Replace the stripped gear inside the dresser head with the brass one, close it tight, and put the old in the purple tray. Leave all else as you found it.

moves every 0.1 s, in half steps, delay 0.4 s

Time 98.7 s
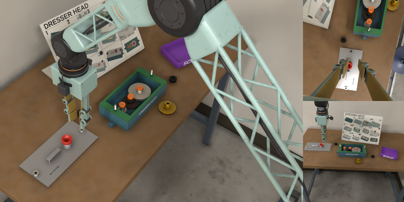C547 R465776485499600500583500444039e533613429

R574498577
R575502574
R575508574
R569516571
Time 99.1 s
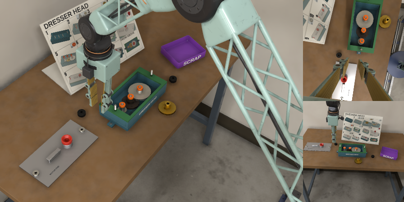C547 R482774502499600499583500444039e544611438

R558524562
R542530544
R525532527
R511520512
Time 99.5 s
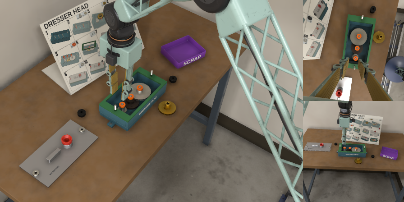C547 R498776518500600499583500444039e553613448

hold
R499500498
hold
hold
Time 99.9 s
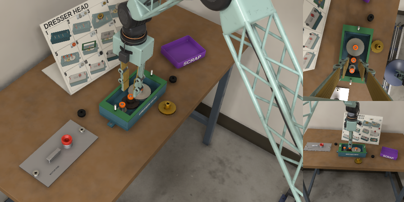C547 R505782525500600499583500444039e555617454

hold
R499516498
R499530498
R500532500
